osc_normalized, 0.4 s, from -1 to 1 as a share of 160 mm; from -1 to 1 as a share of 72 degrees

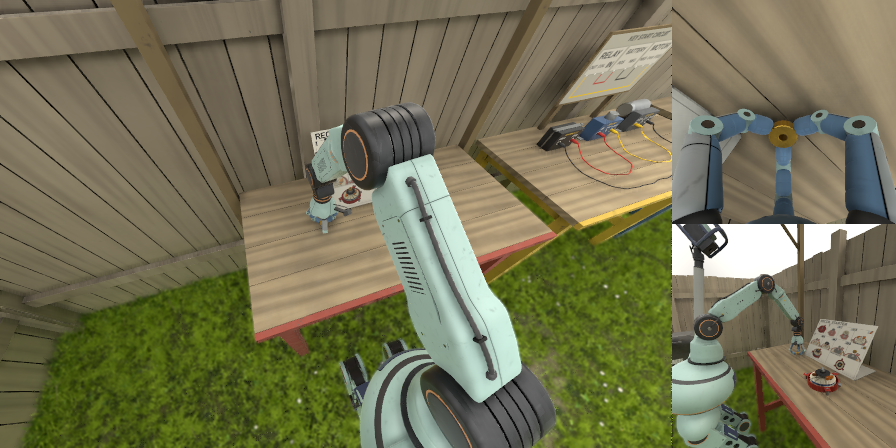R 534 71 808, 1 1 -100, -31 95 0, 25, tips 0 -22 132, 17 10 131, -18 9 132. Base. Camera 44 187 1492, 56 -19 -81, -32 -95 0

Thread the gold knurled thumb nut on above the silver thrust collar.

[-0.079, -0.309, 0.352, -0.003, -0.053, 0.033, 0.86, 0.000, 0.000, 0.000, -0.009, -0.008, -0.005, 0.010, -0.004, -0.005, 0.000, 0.000, 0.000]
